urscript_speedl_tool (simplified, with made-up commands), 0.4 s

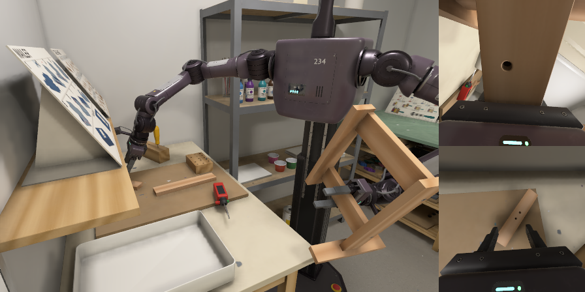R -393 451 954, -47 88 4, -35 -23 91, 60. L 298 402 619, -98 -4 -20, 13 -89 -44, 59. Base. Camera 574, 0 36 93, 100 1 0

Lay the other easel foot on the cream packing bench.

right: speedl(in_tool([-0.003, 0.009, -0.013, -0.11, -0.14, 1.10]), a=5)
right: rq_move(116)
left: speedl(in_tool([0.054, -0.096, -0.068, 0.04, 0.06, 0.93]), a=5)
left: rq_move(141)
set_base([0.000, 0.000, 0.000])
